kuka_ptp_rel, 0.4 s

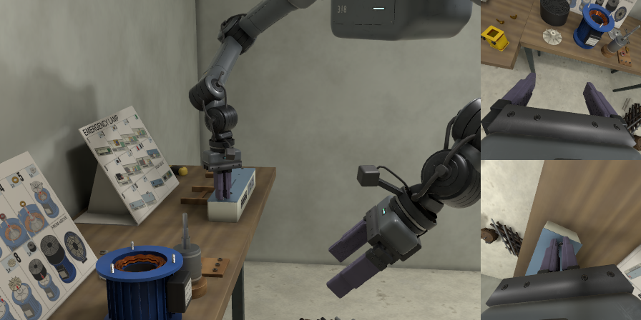R joints 29 61 -72 106 -58 -35 -150, 296 -320 897, 0 0 -100, 100 0 0, 11. L joints -9 65 -9 85 -41 14 -134, 466 464 1012, 54 -48 -69, -58 -81 11, 94. Torso joints 629. Base. Camera 974 1170 1383, -43 -87 -23, -90 44 -2

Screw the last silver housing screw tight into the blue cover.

R: PTP_REL {A1 0.04, A2 -0.15, A3 0.01, A4 0.00, A5 -0.09, A6 -0.14, A7 -0.15}
R: GRIP(0.0)
